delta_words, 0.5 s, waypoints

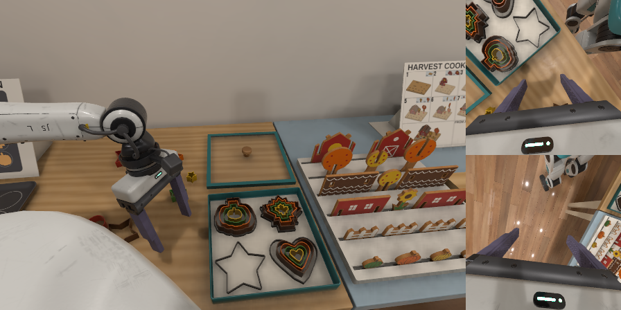R 431 203 -147, 0 100 0, -27 0 96, 128. L -134 449 286, 15 98 -13, -43 -5 -90, 90. Base. Head 40 40. Camera 526, 0 64 77, 100 0 0

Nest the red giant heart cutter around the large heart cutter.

R right 0 tipaway 0 L left 202 away 21 tipaway 6 ccw 13 tipleft 9 E500500
